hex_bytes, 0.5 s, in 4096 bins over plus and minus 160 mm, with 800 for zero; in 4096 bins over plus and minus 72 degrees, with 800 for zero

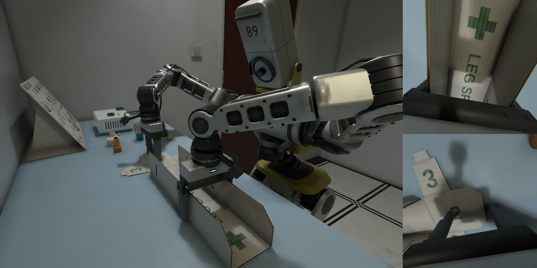R -173 327 722, 4 100 -6, -52 7 85, 79. L 10 330 426, 0 100 0, -86 0 -50, 102. Base. Camera 344, 0 33 94, 100 0 0

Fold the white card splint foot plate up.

7FB7637FA800800800473800800800800800800279800800800
